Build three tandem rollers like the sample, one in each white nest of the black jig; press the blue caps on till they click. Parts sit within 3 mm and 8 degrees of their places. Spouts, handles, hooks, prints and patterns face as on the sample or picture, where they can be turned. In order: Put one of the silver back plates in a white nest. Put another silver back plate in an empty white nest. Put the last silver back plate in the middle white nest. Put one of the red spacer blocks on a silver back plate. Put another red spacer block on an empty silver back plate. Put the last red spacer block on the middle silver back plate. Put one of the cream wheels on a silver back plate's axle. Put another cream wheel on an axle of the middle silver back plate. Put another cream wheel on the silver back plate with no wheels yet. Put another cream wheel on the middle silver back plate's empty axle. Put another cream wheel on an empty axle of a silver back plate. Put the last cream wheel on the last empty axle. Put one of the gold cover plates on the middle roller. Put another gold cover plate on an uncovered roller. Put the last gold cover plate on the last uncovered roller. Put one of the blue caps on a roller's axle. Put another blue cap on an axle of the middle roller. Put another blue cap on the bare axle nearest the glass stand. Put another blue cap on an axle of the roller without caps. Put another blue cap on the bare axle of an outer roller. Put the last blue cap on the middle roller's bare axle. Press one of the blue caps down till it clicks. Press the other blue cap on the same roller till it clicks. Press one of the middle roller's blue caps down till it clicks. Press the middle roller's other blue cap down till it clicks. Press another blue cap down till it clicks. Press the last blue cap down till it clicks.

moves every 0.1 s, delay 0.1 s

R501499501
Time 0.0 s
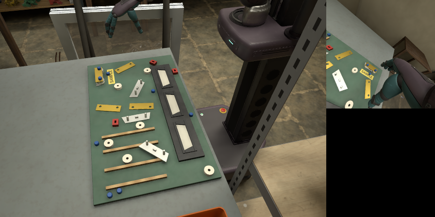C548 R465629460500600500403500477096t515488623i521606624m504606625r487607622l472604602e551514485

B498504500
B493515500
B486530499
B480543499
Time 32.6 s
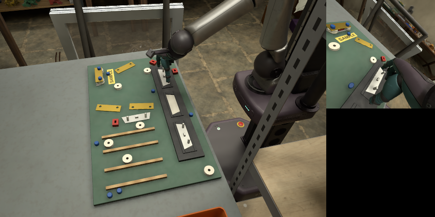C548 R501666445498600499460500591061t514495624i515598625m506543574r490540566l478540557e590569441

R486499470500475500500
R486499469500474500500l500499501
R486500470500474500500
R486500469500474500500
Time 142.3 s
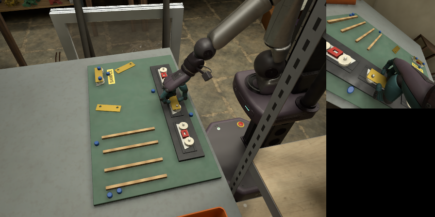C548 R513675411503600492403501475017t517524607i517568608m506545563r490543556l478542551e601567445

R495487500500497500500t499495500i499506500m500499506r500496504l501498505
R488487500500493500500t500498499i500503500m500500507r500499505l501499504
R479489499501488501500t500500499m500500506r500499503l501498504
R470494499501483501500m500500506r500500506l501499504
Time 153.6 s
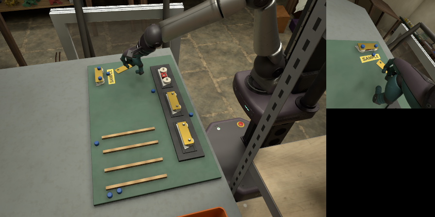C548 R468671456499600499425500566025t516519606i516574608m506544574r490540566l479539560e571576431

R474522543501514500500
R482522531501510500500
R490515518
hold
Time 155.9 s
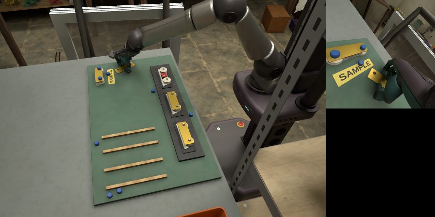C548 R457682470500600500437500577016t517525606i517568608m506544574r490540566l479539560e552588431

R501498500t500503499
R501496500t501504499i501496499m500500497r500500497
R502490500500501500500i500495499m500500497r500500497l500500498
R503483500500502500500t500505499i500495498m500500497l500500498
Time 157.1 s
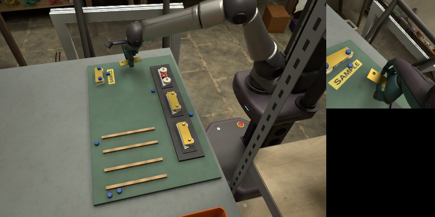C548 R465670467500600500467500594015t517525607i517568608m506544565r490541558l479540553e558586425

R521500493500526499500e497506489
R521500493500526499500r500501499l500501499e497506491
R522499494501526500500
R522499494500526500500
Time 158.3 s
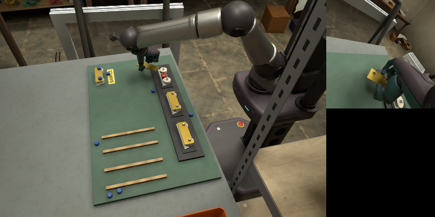C548 R485671460500600501550500586016t517525607i517568608m506545563r490542556l478542551e555591416

R521499493499526500500
R522500494499526499500
R522499494500526499500
R521500494500526499500
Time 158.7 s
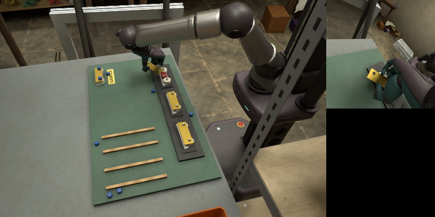C548 R491670458500600500573500569016t517525607i517568608m506545563r490542556l478542551e555591416

R521499494500526500500
R521500494500526500500
R520499494500525500500
R519500494500523500500
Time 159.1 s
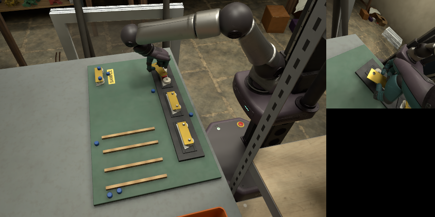C548 R498671456500600500589500545016t517525607i517568608m506545563r490542556l478542551e554592416

R515502495499518500500
R511505497499513500500
hold
R504502500
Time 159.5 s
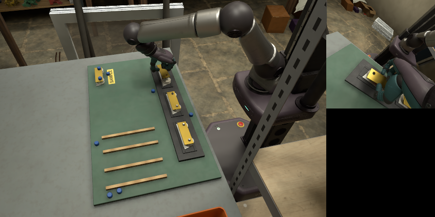C548 R502671454500600500596500527016t517525607i517568608m506545563r490542556l478542551e555591416

hold
hold
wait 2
R501501500502501500500
R501502499506502502500
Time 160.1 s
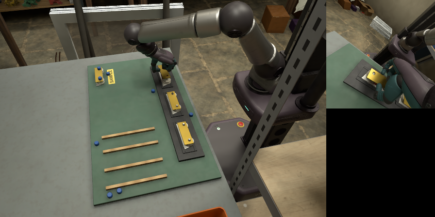C548 R503672454500600500597500525016t517525607i517568608m506545563r490542556l478542551e555591416

R502503499507502502500
R502503499506501502500
R501503500
R501504500
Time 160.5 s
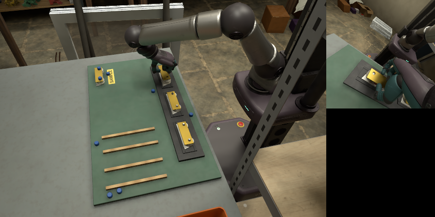C548 R503673453499600506597500523016t517525607i517568608m506545563r490542556l478542551e555591414

R501504501
R501505500
R501505501
R500505501
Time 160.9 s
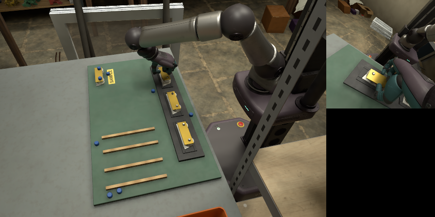C548 R503674453498600507597500523016t517525607i517568608m506545563r490542556l478542551e555592414

R500504501
hold
R501501500
R501499501
hold
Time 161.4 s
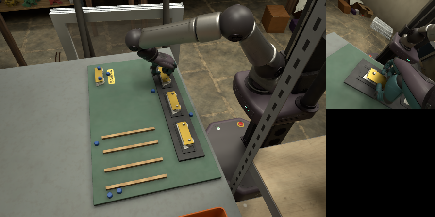C548 R503675454498600507597500523016t517525607i517568608m506545563r490542556l478542551e555592413

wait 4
R501499500t500506498i501494498r500501500
Rt500503499i500497499
R501497500t500499500i500501500r500499500
R501495500t500497500i500503500r500499500
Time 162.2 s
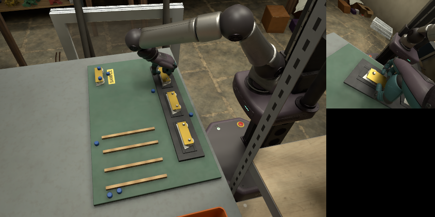C548 R503675454498600507597500523016t517525607i517568608m506545563r490543556l478542551e555592414

R501494501t499494501i499505500
R500495501t499496500i499505500m500499503r500499502l500499502
R500496501m500500506r500499503l500499503
R500496501t500500499m500500506r500499507l501498506
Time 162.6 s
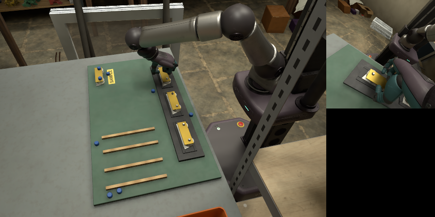C548 R503674453498600507597500523023t516520607i517572608m506544564r490542556l478542551e555592414

Rm500500506r500499506l501499503
Rm500499505
Rm500499504r500500502l500500502
Rr500500502
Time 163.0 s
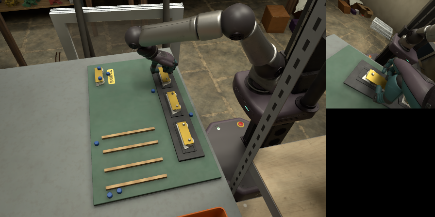C548 R503673454498600507597500523023t517520606i516573608m506544572r490540563l479540556e556592414

Rr500500502
Rm500500501r500500502l500500502
R500497501500499500500t501505500i501495500l501499502
R497493501500497500500
R492491501500493500500i501495500
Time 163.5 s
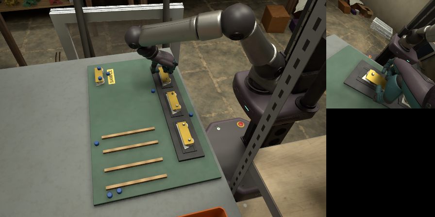C548 R503673454498600507597500524020t517522606i517571608m506543574r490540566l479539559e556592414

R486492502499488500500t500503500i500497500
R480496503499483500500
R475498503499479500500t499497500
R472499504499476500500t500500499i501497499m500500499r500500499l500500499
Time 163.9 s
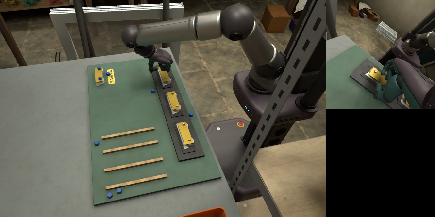C548 R498670454498600506593500537014t517526606i517567608m506543574r490540566l479539559e555592414

R470499504499475500500t500501500i500499500m500501500r499500500l499500500
R470500504499474500500t500502499i500498499r500500499l500500499
R470500504499475500500t500502500i499501500m500500501r500501500l500500501
R470499503499474500500i500501500
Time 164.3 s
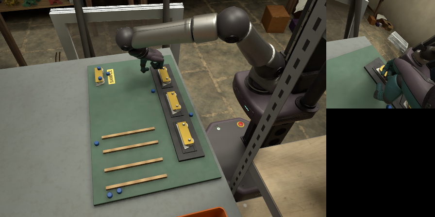C548 R488670455497600504580500560013t517527606i517565607m506544574r490540566l478539559e552594414

R471499503500475500500
R471499504500475499500
R470500504500475499500r500499500
R470500504499475499500
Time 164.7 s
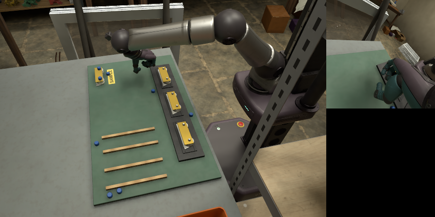C548 R479670456497600502560500580012t517528606i517566607m506543575r490541566l479539560e550596414

R470499503499474500500
R471499503499474500500
R470499503500474500500
R470499504500475500500
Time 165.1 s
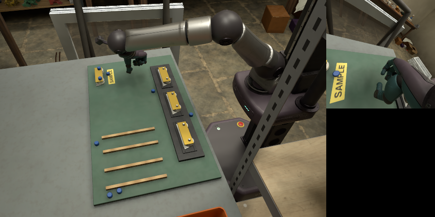C548 R469670456498600501535500594012t517528606i518566607m506543575r490540566l479539560e548597416

R470499504500475499500
R470499504500475499500
R471499504500475499500
R470499503500475500500
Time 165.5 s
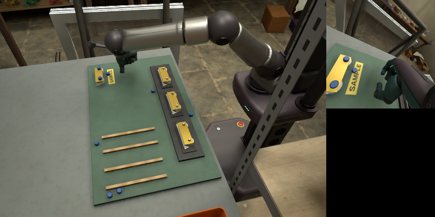C548 R459670458499600500508500600012t517528606i518566607m506543575r490540566l479539560e546599418

R471500503500475500500
R471500504500475500500
R472500503500476500500
R475505503500479500500
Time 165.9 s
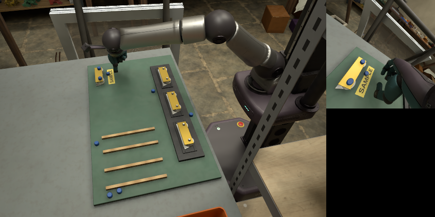C548 R450671458500600500481500598012t517528606i518566607m506543575r490540566l479539560e544599421

R480513502500483500500
R487519502500488500500
R493521501
R497517501
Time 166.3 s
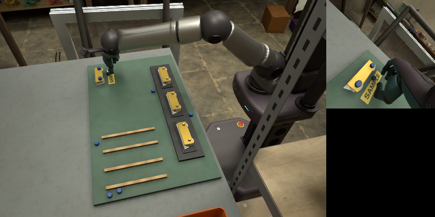C548 R443675459501600500463500593012t517528606i518566607m506543575r490540566l479539560e542601424

R500511501
hold
hold
hold
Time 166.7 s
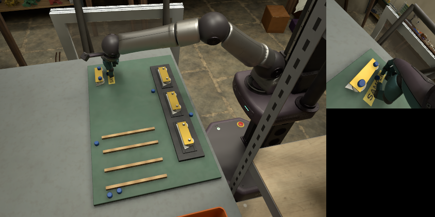C548 R443678459501600500462500592012t517528606i517566607m506543575r490540566l479539560e541603423

hold
R498501501t500501500i500499500m500500499
R496503501500499501500t500504499i500497499m500500498r500501498l500500498
R495507501t500501500i500499500m500500499r500501500l501500500
R496509501t500503499i500497499m500500499r500500499l500500499
R498510501t500499500i500500501m500500501r500500501l500500501
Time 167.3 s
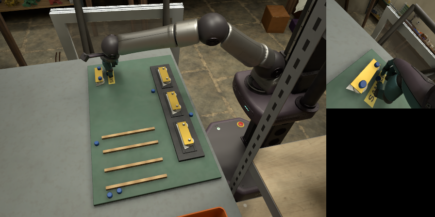C548 R442679459500600500461500592009t517530606i518565607m507543573r490540565l479539559e540603424

R500508501t501502500i501497500m500500499r500500499l500500499
Rt500499500i500499500m500500501r500500501l500500501
R501502500t500503500i500497499m500500499r500500499l500500499
Rt500500501i499501501m500500501r500500501l500500501
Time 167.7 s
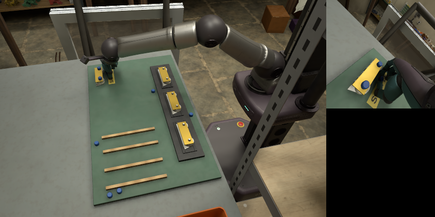C548 R441682459500600500461500592007t517531606i518563607m507543573r490540565l479539559e539605423

Ri500501501
hold
hold
R501500501t500505500i500495500
hold
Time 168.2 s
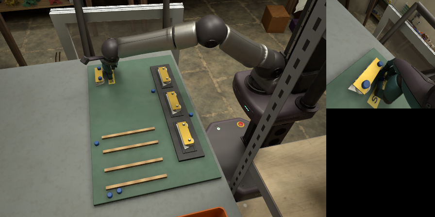C548 R441682459500600500461500592007t517531607i518563608m507543574r490540566l478539560e539605423

hold
Rt500499499i500499499
Rt501502498i501497498m500500498r500500498l501500498
Rm500500497r500500497
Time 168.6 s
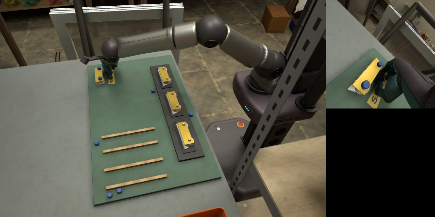C548 R441682459500600500461500592004t517533607i518561608m507543574r490540566l478539560e539605423

R501498500m500500497l501500497
R501495500i500497499m500500497r500500497
R500488500m500500497r500500497l500500497
R501481501i500498500m500500497
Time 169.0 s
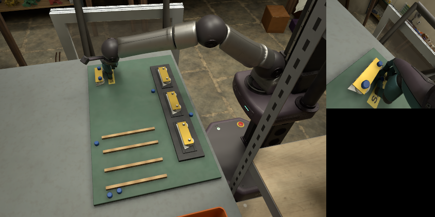C548 R441682459500600500461500592003t518534606i518560607m507543571r490540563l479539557e539605423

R506473501500499500500r500501498l500501498
R514468502500496500500
R529471502501491500500t499501500
R545479503501486500500
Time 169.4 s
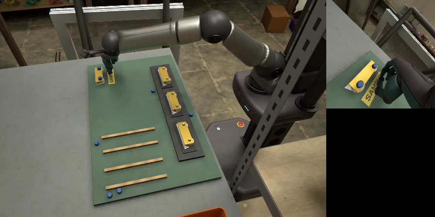C548 R443674459500600500459500591003t518534606i518560608m507543568r490541560l479540554e542601424

R560489503500481500500
R569496504500478500500
R575499504500477500500t501502499i501497499
R577501504500476499500
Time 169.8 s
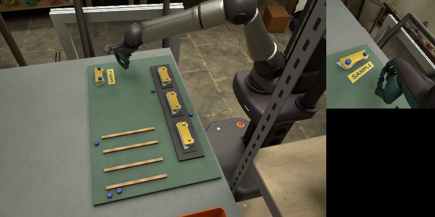C548 R458670460499600500444499583003t517533606i518560608m507543568r490541560l479540554e558586425

R578501504500476499500t501503499
R577501504500476499500i500497498
R574501504500477499500i500498499
R569501503500478499500
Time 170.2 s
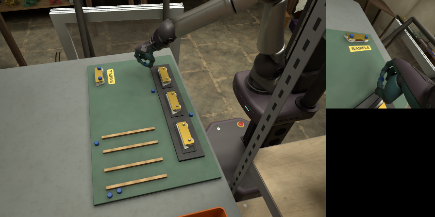C548 R485670462499600501422499563003t518533606i518560608m507543568r490541560l479540554e580573432

R555501502500483500500
R539501502500488500500
R523501501500493500500
hold
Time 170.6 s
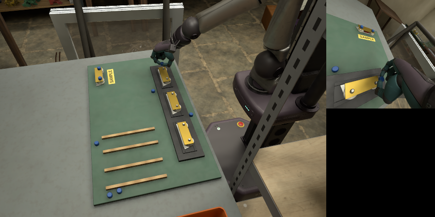C548 R502670462499600501412499548003t518533606i518560608m507543568r490541560l479540554e598568440

hold
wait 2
R500500500
R499502499
R498504498
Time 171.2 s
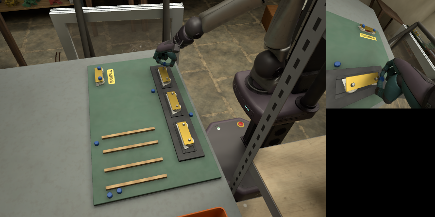C548 R504671462500600501411499546003t518533606i518560608m507543568r490541560l479540554e601567441

R498505497499500499500
R498505496
hold
R499503498
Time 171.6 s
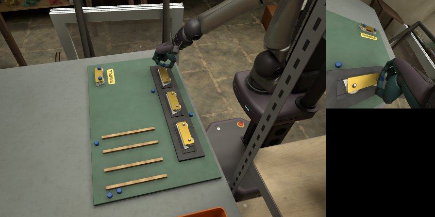C548 R503672461500600500411500546003t518533606i518560608m507543568r490541560l479540554e599567441

R500502499
R500502500
R501503500
R501503501
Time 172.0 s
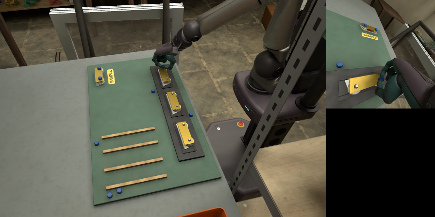C548 R502673461501600500411501546003t518533606i518560608m507543568r490541560l479540554e598568440

R501503501
R501503501
hold
hold
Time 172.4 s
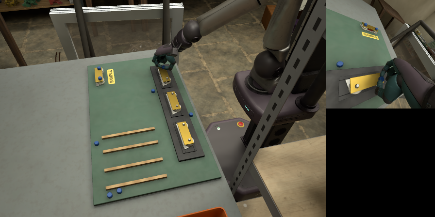C548 R503674461501600500411501546003t518534606i518560608m507543568r490541560l479540554e597568440

hold
Rt500501499i500498499
R501499500t500501500i500499500
R501497500t500498500i500502500
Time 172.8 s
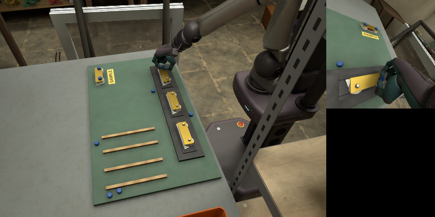C548 R503674461501600500411501546003t518534606i518560608m507543568r490541560l479540554e597568440

R500494500t500496501i500504500
R499490498t500494501i500507500m500500501r500500501l500500501
R496486494500499500500i499506499m500500504r500500502l500500502
R489486482500497500500t499497500i499503500m500500505r500498503
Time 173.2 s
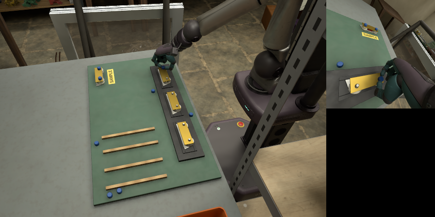C548 R502673461501600500411501546009t518530607i518564608m507543568r491541560l479540554e598568440

R482489470500495500500t499499499m500500505r500498503l500500502
R473494455500493500500r500499503l500500502
R467497445500491500500
R462499438500490500500l500500502
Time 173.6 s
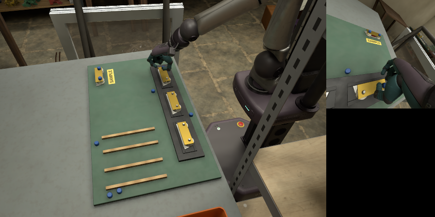C548 R499670455501600500410501543013t517527607i517567608m507543573r491539563l479540557e597568439

R461499436500489501500r499501501
R461500436500489501500l500499502
R461500436499489501500l500499501
R461500436499490500500r500500501
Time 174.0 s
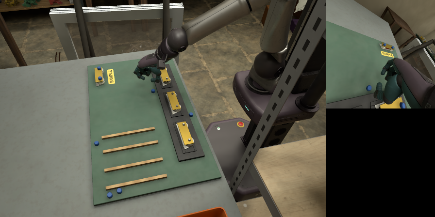C548 R485669433500600500405500531013t517527606i517567608m507543574r490540565l478540559e587570433

R461499436499490500500
R461499436500490500500l501500500
R461499435500489501500
R461500435500489501500
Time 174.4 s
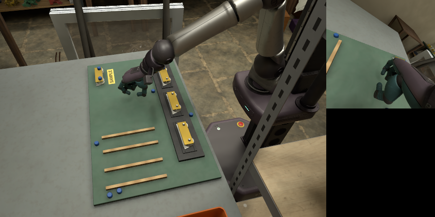C548 R472669412501600500402501521013t517527606i517567608m507543574r490540566l478539560e576575426

R461500436499489501500
R461500437499489500500
R462502437499490500500
R463511439499490501500
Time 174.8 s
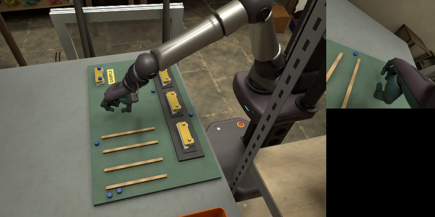C548 R460669392501600501400501509013t517527606i517567608m507543574r490540566l479539560e565583419

R466520444500491501500
R473525455500492501500
R481524468
R490516483499497501500
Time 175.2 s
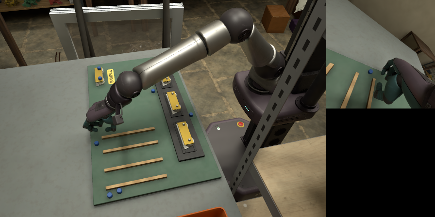C548 R449673375501600501400501499013t517527606i517567608m507543574r490540566l479539560e553595411

R495508493
hold
hold
hold
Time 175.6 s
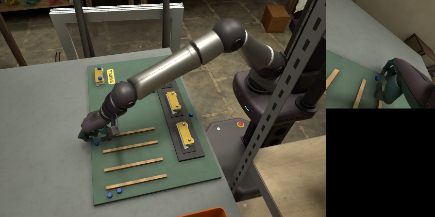C548 R445679368500600500400500495013t517527606i517567608m507543574r490540566l479539560e550600409

hold
R500501500t500501500i500498499
R498503499t501504499i501496498m500500498r500500498l500500498
R498507498500499500500t500501500i500499500m499500500r500500499l500500499
R498509499t500503499i500497499m500500499r500501498l500500498
